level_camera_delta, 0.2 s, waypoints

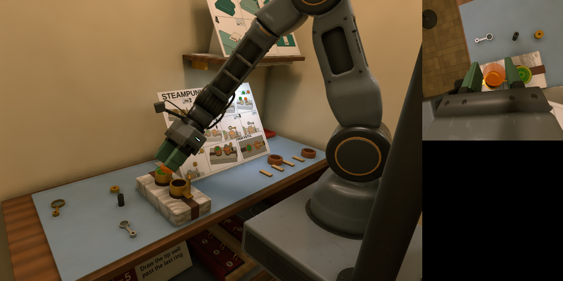R -102 294 607, -56 73 -39, -57 0 82, 45. Base. Camera 1291, 1 36 93, 100 -3 0

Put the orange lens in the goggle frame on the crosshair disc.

R527505505501506499495 B500500500
